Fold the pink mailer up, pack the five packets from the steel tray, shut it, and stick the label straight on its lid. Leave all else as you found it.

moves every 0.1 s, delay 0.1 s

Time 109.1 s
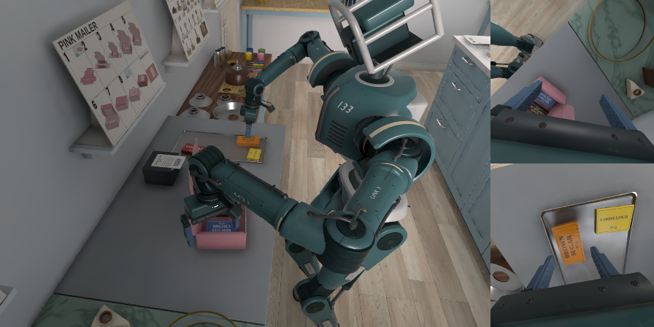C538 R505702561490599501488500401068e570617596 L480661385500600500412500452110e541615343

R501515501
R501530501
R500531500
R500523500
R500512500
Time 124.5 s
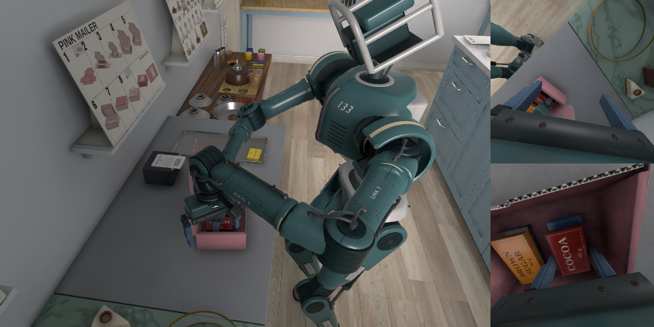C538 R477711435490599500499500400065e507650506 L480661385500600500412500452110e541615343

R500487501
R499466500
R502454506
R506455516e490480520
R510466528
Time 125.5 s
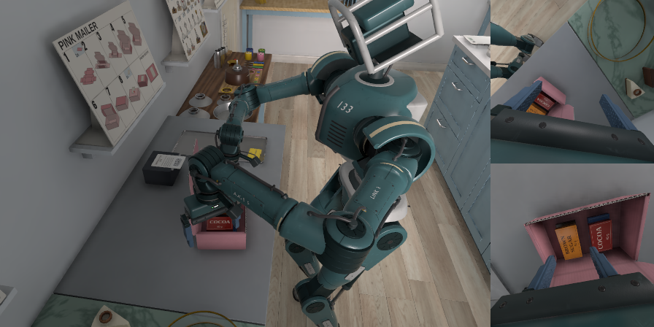C538 R485688458489599500499500400065e504643531 L480661385500600500412500452110e541615343

R517497550e515496549
R516497550e518493549
R513498549500494499500
R508499546500483499500
R504499545501476499500
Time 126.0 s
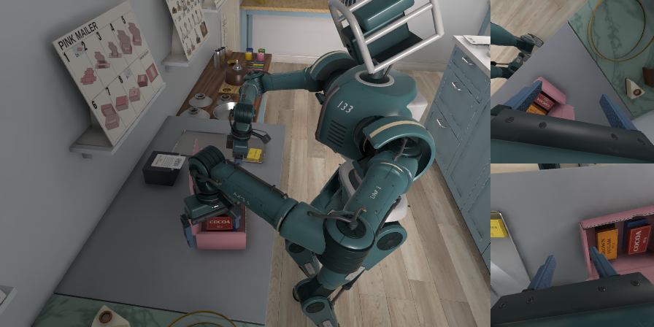C538 R494686484488599499503500400065e514641558 L480661385500600500412500452110e541615343

R502499544501474499500
R502499543500473499500
R503501542500473500500
R505503535500473500500
R506504525500473500500
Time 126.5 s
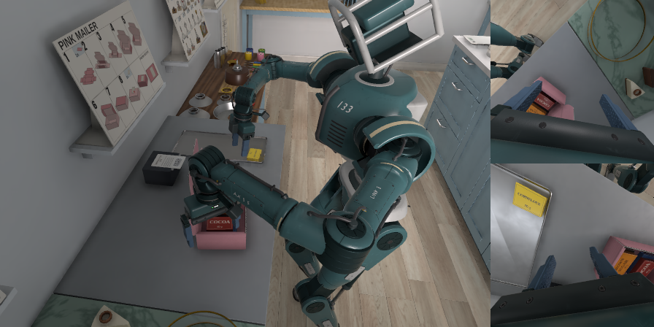C538 R496686509490599494550500413065e532634580 L480661385500600500412500452110e541615343

R506505519500473500500
R508506517501473500500
R509507516501473500500
R509508516500473500500
R510511518500477500500
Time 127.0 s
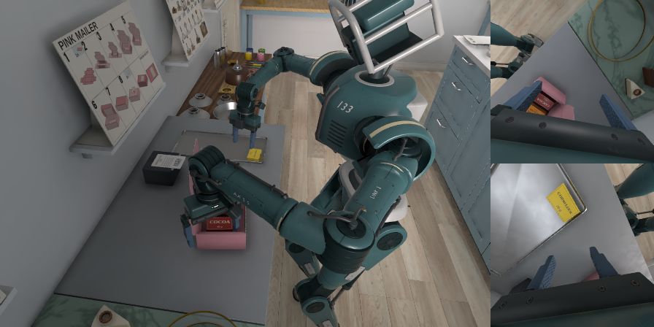C538 R500689520494599491586500449065e544630588 L480661385500600500412500452110e541615343

R513515523500482500500
R515520528500489500500
R518527532
R515523527500499500500
R507511513
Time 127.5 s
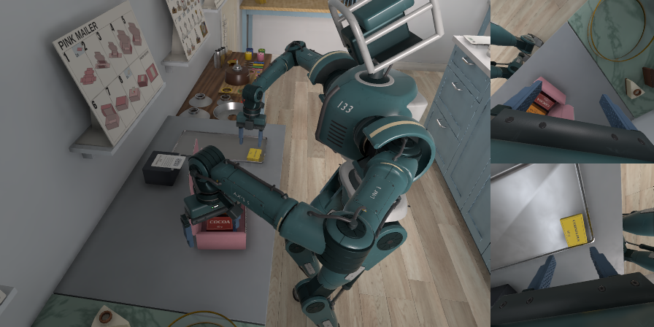C538 R508699534497599489597500475065e558625594 L480661385500600500412500452110e541615343

hold
R500500500
hold
R501508500
R502523500500499500500
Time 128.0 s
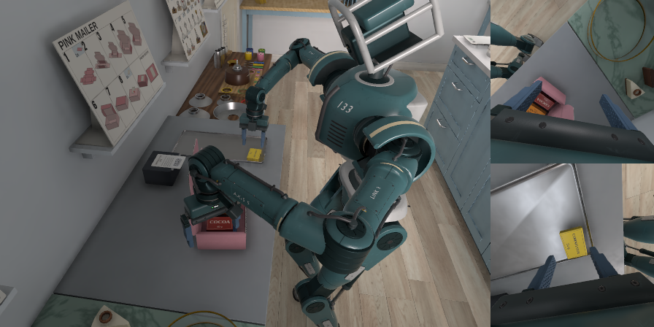C538 R510702537497599489597500476065e561624595 L480661385500600500412500452110e541615343

R502531501500498500500
R501527501
R500517500
R500507500
hold
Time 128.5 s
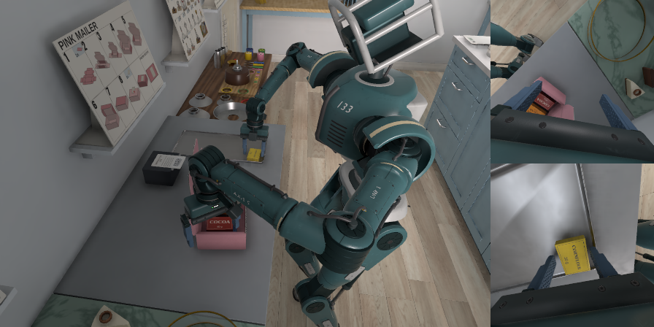C538 R511714537497599489597500477065e558628594 L480661385500600500412500452110e541615343

hold
hold
R500500500500500500460
R500500500500500500460
R500500500500500500460
R500500500500500500460
